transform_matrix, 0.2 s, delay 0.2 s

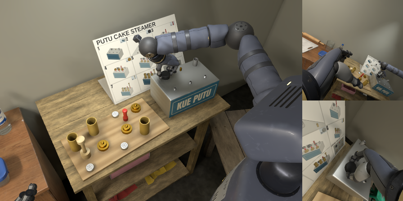R 545 -369 140, 0 0 -100, -28 -96 0, 36, tips 16 21 124, 25 71 126, 6 72 125, -10 43 56, -22 42 51. L 351 292 400, 22 -92 -32, -97 -18 -15, 96, tips 15 12 123, 21 -106 124, 4 -106 125, -13 -107 122, -28 -104 102. Camera 133 315 859, 38 -54 -75, -80 -59 2
right matrix: 0.959 -0.282 0.000 0.545 -0.282 -0.959 -0.002 -0.369 0.000 0.002 -1.000 0.140; gripper: 0.036; thumb: 0.016 0.021 0.124; index: 0.025 0.071 0.126; middle: 0.006 0.072 0.125; ring: -0.010 0.043 0.056; little: -0.022 0.042 0.051
left matrix: -0.083 -0.971 0.224 0.351 -0.346 -0.183 -0.920 0.292 0.935 -0.154 -0.321 0.400; gripper: 0.096; thumb: 0.015 0.012 0.123; index: 0.021 -0.106 0.124; middle: 0.004 -0.106 0.125; ring: -0.013 -0.107 0.122; little: -0.028 -0.104 0.102

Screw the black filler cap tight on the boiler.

right matrix: 0.957 -0.290 0.000 0.545 -0.290 -0.957 -0.002 -0.370 0.000 0.002 -1.000 0.140; gripper: 0.044; thumb: 0.016 0.017 0.124; index: 0.025 0.075 0.126; middle: 0.006 0.076 0.125; ring: -0.010 0.041 0.056; little: -0.021 0.042 0.051
left matrix: -0.084 -0.971 0.225 0.349 -0.346 -0.184 -0.920 0.292 0.934 -0.155 -0.321 0.401
